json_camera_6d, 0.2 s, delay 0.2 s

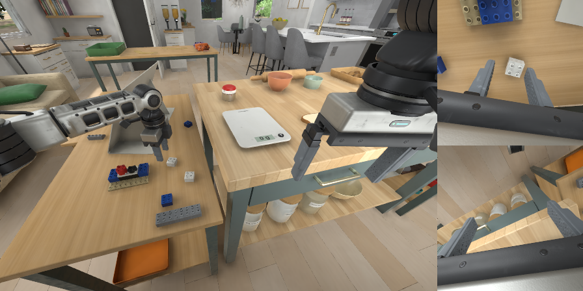R 186 43 249, 0 76 65, -100 -2 2, 110. L -204 25 570, -3 76 65, 7 -64 76, 48. Base. Camera 463, 0 -76 -65
{"right": {"position": [0.186, 0.043, 0.249], "rotation": [-0.028, 0.650, -0.760, -1.000, -0.018, 0.022], "gripper": 0.110}, "left": {"position": [-0.204, 0.025, 0.570], "rotation": [-0.997, -0.070, 0.035, 0.072, -0.643, 0.762], "gripper": 0.048}, "base": [0.000, 0.000, 0.000]}

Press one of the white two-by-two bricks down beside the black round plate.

{"right": {"position": [0.186, 0.043, 0.249], "rotation": [-0.028, 0.650, -0.760, -1.000, -0.018, 0.022], "gripper": 0.110}, "left": {"position": [-0.183, 0.030, 0.586], "rotation": [-0.991, -0.089, 0.103, 0.136, -0.646, 0.751], "gripper": 0.048}, "base": [0.000, 0.000, 0.000]}
